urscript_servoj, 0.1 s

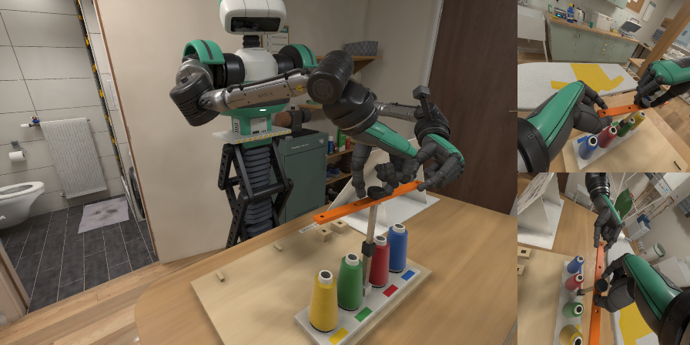R joints 73 27 -58 53 89 -73 -46, 622 -150 267, -1 0 -100, 45 89 0, 22, tips 15 21 124, 15 73 126, 6 44 74, -10 40 66, -22 39 59. L joints 61 18 -58 54 100 -40 15, 639 -31 253, -16 -80 -58, -98 20 0, 5, tips 16 -33 124, 16 -61 126, 7 -45 63, -10 -43 56, -22 -42 51. Torso joints 428. Base. Camera 842 -545 464, -78 51 -36, 56 83 -5
servoj([1.2673, 0.4779, -1.0099, 0.9282, 1.5593, -1.2657, -0.8028]) # right
rq_move(196) # right
set_thumb([0.015, 0.021, 0.124]) # right
set_index([0.015, 0.073, 0.126]) # right
set_middle([0.006, 0.044, 0.074]) # right
set_ring([-0.010, 0.040, 0.066]) # right
set_little([-0.022, 0.039, 0.059]) # right
servoj([1.0711, 0.3186, -1.0206, 0.9488, 1.7429, -0.6950, 0.2653]) # left
rq_move(243) # left
set_thumb([0.016, -0.033, 0.124]) # left
set_index([0.016, -0.061, 0.126]) # left
set_middle([0.007, -0.045, 0.063]) # left
set_ring([-0.010, -0.043, 0.056]) # left
set_little([-0.022, -0.042, 0.051]) # left
set_torso([0.428])
set_base([0.000, 0.000, 0.0000])

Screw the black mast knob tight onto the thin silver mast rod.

servoj([1.2683, 0.4767, -1.0096, 0.9231, 1.5589, -1.2657, -0.8054]) # right
rq_move(197) # right
set_index([0.015, 0.072, 0.126]) # right
set_middle([0.006, 0.044, 0.073]) # right
set_little([-0.021, 0.039, 0.059]) # right
servoj([1.0713, 0.3194, -1.0208, 0.9504, 1.7429, -0.6961, 0.2659]) # left
rq_move(255) # left
set_thumb([0.016, -0.050, 0.118]) # left
set_index([0.018, -0.044, 0.120]) # left
set_ring([-0.010, -0.043, 0.055]) # left
